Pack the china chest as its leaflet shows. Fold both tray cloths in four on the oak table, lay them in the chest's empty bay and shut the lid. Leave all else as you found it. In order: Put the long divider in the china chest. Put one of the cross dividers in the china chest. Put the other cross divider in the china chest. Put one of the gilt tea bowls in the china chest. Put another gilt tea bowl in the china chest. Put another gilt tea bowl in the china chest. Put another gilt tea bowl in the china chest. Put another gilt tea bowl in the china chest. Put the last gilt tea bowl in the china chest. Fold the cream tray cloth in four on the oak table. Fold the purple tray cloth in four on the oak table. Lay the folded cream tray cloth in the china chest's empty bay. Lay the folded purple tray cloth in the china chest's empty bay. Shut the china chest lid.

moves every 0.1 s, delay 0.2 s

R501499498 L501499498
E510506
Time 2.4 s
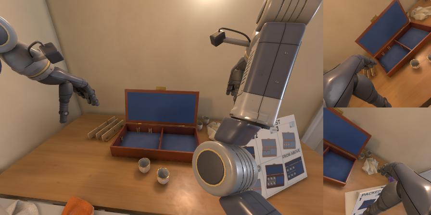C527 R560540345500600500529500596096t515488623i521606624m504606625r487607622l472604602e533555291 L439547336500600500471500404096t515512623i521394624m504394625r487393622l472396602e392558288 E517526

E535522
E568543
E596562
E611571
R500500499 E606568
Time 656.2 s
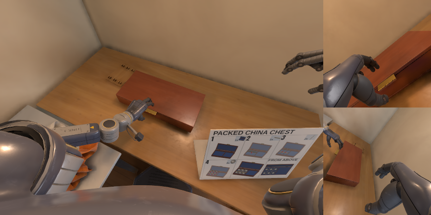C560 R606571314482597518430474567078t515501625i524593626m507593625r490540566l479539560e619592254 L483643328523590537452544424071t515496624i524410625m506410625r490460566l479461560e385586268 E509559

Rt500497500i500503500m500504500 L494481495496502503500t500506500i500494500m500495500
Rt500495500i500504500m500505500 L494482496496502502500e497461514
L494482496497503502500t500505500i500495500m500495500
Rt500496499i500504499m500504500 L493481496497503502500m500496500
L493481496497502502500t501504500i500496500m500495500
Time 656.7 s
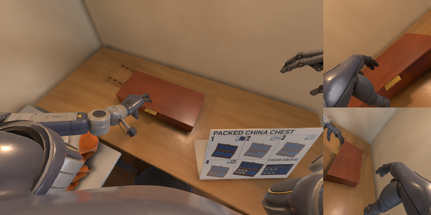C560 R606571314482597518430474567091t515494625i524600626m507600625r490540566l479539560e620592254 L479633326520593530447536423087t515504624i524402625m506403625r490460566l479461560e382567275 E509559

Rt500497499i500504499m500504500 L494482496497502502500t501504499i500497499m500496500
L495483496497502502500t500504499i500496499m500495500
L495485496497502502500t500503499m500497500
L496492498e502485496
Le495509492
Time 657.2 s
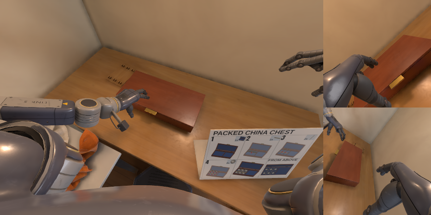C560 R606571314482597518430474567096t515489623i524606624m507605626r490540566l479539560e619592254 L476623324518596523442529424096t515510624i524396625m507396625r490460566l479461560e383546277 E509559

L499499499500500500500e492520489
Le493522489
Rt500499500 Le494523489
L499498499t500501500m500499500e496512492
L499496499499501501500e501496500
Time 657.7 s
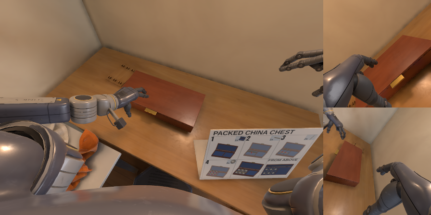C560 R607571314482597518430474567096t515489623i524606624m507606626r490540566l479539560e620592254 L475621323517596521441527424096t515511623i524394624m507395625r490460566l479461560e381548272 E509559

L499496499e501490502
Le501497501
hold
hold
hold
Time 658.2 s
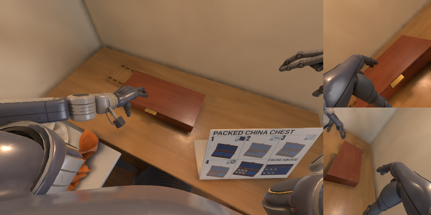C560 R606571314482597518430474567096t515488623i524606624m507606626r490540566l479539560e619592254 L474620323516597520440526424096t515512623i524394624m507394625r490460566l479461560e380549270 E509559

hold
hold
R500500499 L500500499
hold
hold
R500499498
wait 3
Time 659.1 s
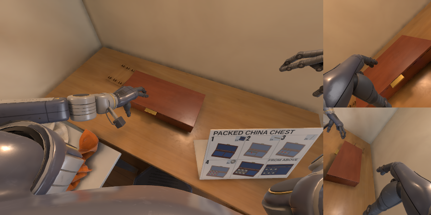C560 R607571314482597518430474567096t515488623i524606624m507606626r490540566l479539560e620592254 L475620323516597520440526424096t515512623i524394624m507394625r490460566l479461560e380549270 E509559

hold
hold
hold
hold
hold
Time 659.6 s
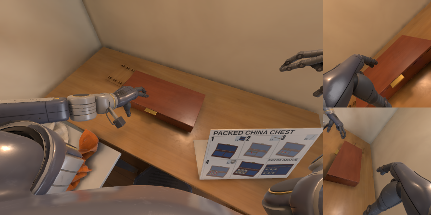C560 R607571314482597518430474567096t515488623i524606624m507606626r490540566l479539560e620592254 L475620323516597520440526424096t515512623i524394624m507394625r490460566l479461560e380549270 E509559

hold
hold
hold
hold
hold
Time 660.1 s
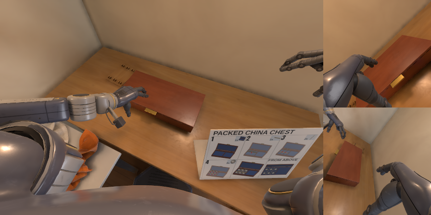C560 R607571314482597518430474567096t515488623i524606624m507606626r490540566l479539560e620592254 L475620323516597520440526424096t515512623i524394624m507394625r490460566l479461560e380549270 E509559

done
